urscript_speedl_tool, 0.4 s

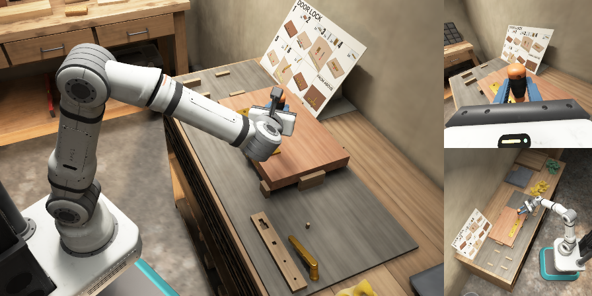R 148 634 797, 29 31 91, 95 -1 -30, 33. Camera 886, 0 70 71, 100 0 0

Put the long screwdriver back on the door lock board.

speedl(in_tool([0.029, 0.002, -0.009, 0.15, -0.03, -0.07]), a=5)
rq_move(253)
